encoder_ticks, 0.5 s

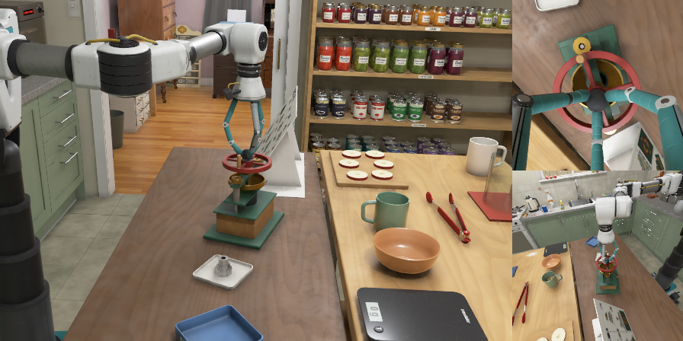R joints 88 22 -85 82 87 -94 -48, 658 -58 223, 0 0 -100, -31 95 0, 22, tips 0 -18 198, 14 9 199, -15 8 199. Torso joints 475. Base. Camera 564 -1395 700, 8 93 -37, 100 -8 3
3047,2295,1085,2983,3037,978,1502,22,0,-18,198,14,9,199,-15,8,199,475,0,0,2048

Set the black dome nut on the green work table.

3064,2295,1066,2979,3058,986,655,7,0,-5,194,0,-4,193,4,-3,191,473,0,0,2048
